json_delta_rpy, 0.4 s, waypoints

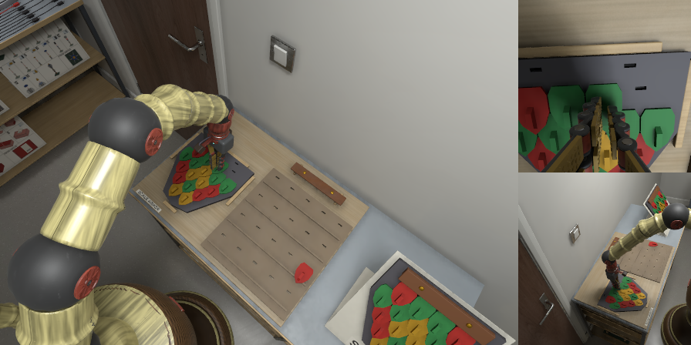R 612 225 51, -14 0 -99, 0 -100 0, 7. Base. Camera 284 -223 1042, 36 29 -89, 65 -76 2

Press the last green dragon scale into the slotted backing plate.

{"arm": {"position": {"x": 0.6, "y": -0.3, "z": 0.9}, "rotation": {"roll": -0.4, "pitch": -1.4, "yaw": 0.0}, "grip": 0.15}, "base": {"forward": 0.1, "left": 0.1, "turn_left": 0.0}}
